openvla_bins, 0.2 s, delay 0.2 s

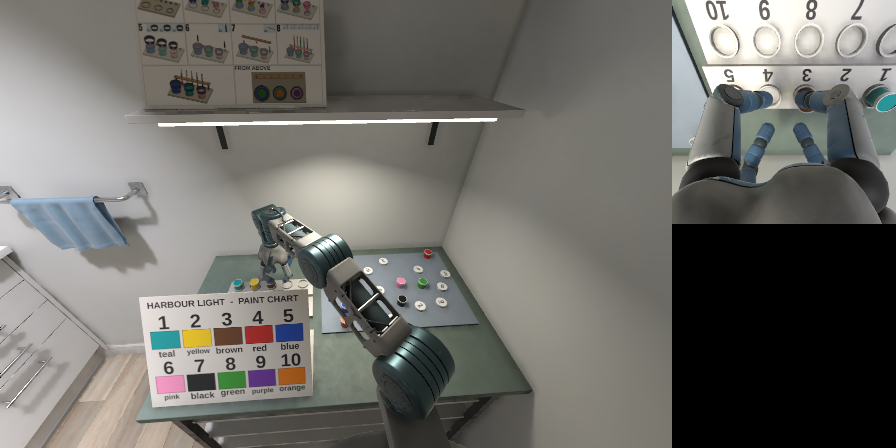R -212 186 889, 0 78 62, -75 -42 51, 47, tips 0 -33 157, 33 0 158, 0 33 158, -33 0 157. Base. Camera 1566, 0 -81 -59

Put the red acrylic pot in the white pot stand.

166 123 136 132 132 131 76 128 128 128 128 128 128 128 128 128 128 128 128 128 128 128
